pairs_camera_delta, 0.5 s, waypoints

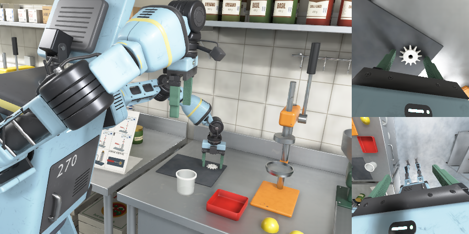R 13 -27 748, -4 95 30, -27 27 -92, 110. L 180 237 1516, -4 95 30, 98 10 -17, 74. Base. Camera 684, 5 -95 -29

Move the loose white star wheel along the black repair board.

R: position x=+0 y=+0 z=+0 | L: position x=+0 y=+1 z=+0 rotation rx=-0.1 ry=-0.1 rz=-0.1 grip=-40 | base forward=+0 left=+0 turn_left=+0.0
